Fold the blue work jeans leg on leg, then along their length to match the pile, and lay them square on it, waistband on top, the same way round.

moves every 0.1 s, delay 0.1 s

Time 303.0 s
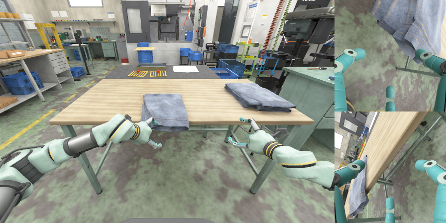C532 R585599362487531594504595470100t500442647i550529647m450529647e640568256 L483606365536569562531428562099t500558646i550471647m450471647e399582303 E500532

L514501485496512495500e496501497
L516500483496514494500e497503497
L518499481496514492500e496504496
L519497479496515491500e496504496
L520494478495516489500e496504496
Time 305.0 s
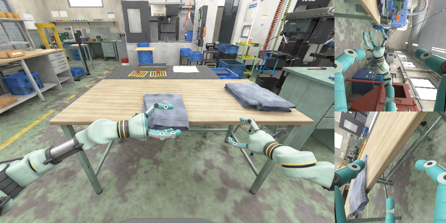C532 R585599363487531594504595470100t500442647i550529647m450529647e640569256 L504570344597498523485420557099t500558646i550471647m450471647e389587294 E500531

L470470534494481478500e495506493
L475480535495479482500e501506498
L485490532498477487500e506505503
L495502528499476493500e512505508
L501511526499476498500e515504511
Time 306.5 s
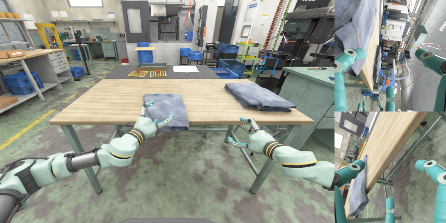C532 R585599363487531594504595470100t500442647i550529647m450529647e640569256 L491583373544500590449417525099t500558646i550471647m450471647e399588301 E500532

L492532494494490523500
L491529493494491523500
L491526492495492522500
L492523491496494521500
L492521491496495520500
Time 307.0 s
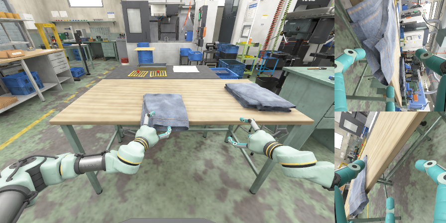C532 R585599363487531594504595470100t500442647i550529647m450529647e640569256 L488597371528519594475407526099t500558646i550471647m450471647e402588303 E500532

L493517491496496518500
L493515492497497516500
L494512493498497514500
L494509494498498512500
L495507495498498510500e504496504
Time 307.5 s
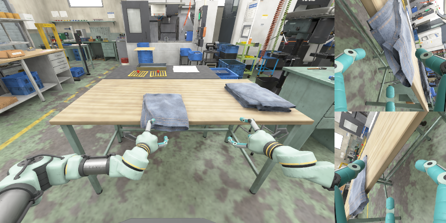C532 R585599363487531594504595470100t500442647i550529647m450529647e640569256 L485605368517528594497404529099t500558646i550471647m450471647e405589305 E500532

L496504496499499507500
L498502497
L499500498500500502500
hold
hold
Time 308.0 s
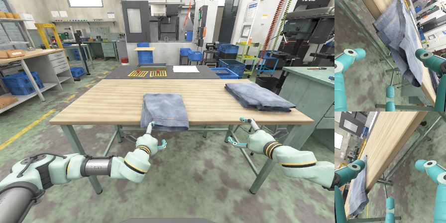C532 R585599363487531594504595470100t500442647i550529647m450529647e640569256 L484607367514531594504405530099t500558646i550471647m450471647e406588305 E500532

R498498499t500503500 Lt500499500
R496499499t500506500i495497500m505497500 Lt500495500i495503500m505503500
R493499499t500502500i498499500m502499500 Lt500498500i499501500m502501500
R491500499t500504500i495497500m505497500 Lt500495500i494503500m506504500
R487500499t500498500i501501500m499500500 Lt500501500i501499500m499500500
R484500499m499501500
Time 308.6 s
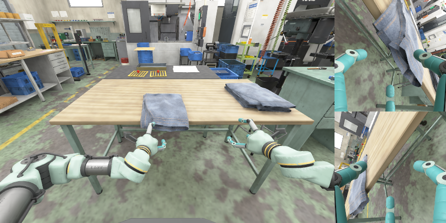C532 R583599362487531594504595470092t500446647i547527647m453527647e639570258 L484607367514531594505405530091t500553646i546473647m454473647e406588305 E500532

R480501500
R478501500 Lm499499500
R474502500
R471502499
R468503499
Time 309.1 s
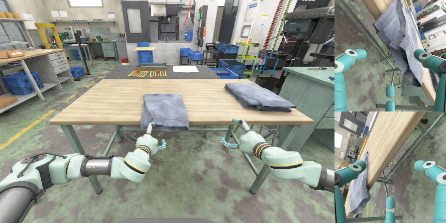C532 R576600363487531594504595469096t500444647i548528647m452528647e637572263 L484607367514531594505405530095t500555646i548472647m452472647e406588305 E500532

R466503499
R464504500
R462504501
R461504501
R461504501
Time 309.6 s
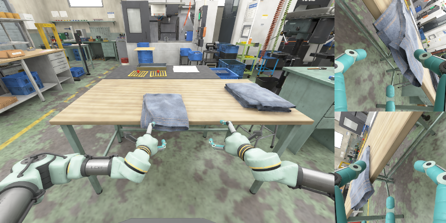C532 R560602363487531594504595470096t500444647i548528647m452528647e628580276 L484607367514531594505405530095t500555646i548472647m452472647e406588305 E500532

R462504500
R464504500
R465504501
R467504501
R467504502
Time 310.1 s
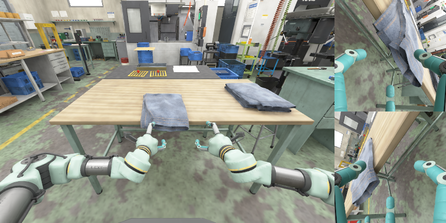C532 R545605364487531594504595470096t500444647i548528647m452528647e618587286 L484607367514531594505405530095t500555646i548472647m452472647e406588305 E500532

R468504502e472510522
R468504502
R468503502
R468503503
R470503503 L499499500
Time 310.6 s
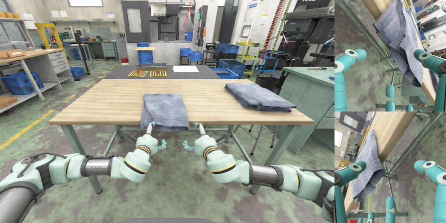C532 R532607365487531594504595470096t500444647i548528647m452528647e607592294 L484607367514531594505405530095t500555646i548472647m452472647e406588305 E500532

R472503504 L499501501
R475503504 L498502502
R479502505 L498503504
R483502506 L498504506
R487501507 L498503508
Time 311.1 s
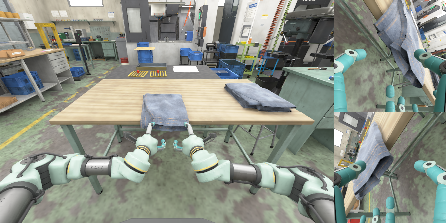C532 R522609367487531594504595470096t500444647i548528647m452528647e599595298 L483608367514531594505405530095t500555646i548472647m452472647e406588305 E500532

R491500509 L498502509
R493499511 L498501510
R495499513 L499501511
R495499514 L499500512
R496499515 L500500513
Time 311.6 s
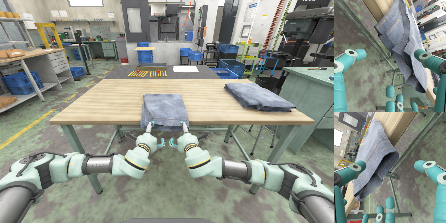C532 R518609372487531594505595470096t500444647i548528647m452528647e594595301 L483609372514531594505405530095t500555646i548472647m452472647e406587305 E500532

R498499515 L500499513
R499499515 L500499513
R500499515 L500498512
R500498515 L500498512
R500498514 L500498512
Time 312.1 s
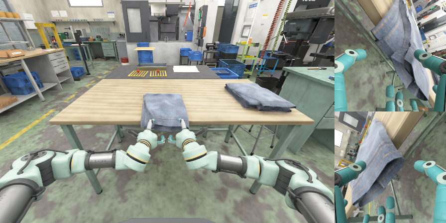C532 R517609378487531594504595470096t500444647i548528647m452528647e592593303 L482610377514531594505405530095t500555646i548472647m452472647e406585306 E500532

R500498514 L500499512
R500499512 L500499512
R500499512 L500499512
R500498510 L500498512
R500498510 L500498512
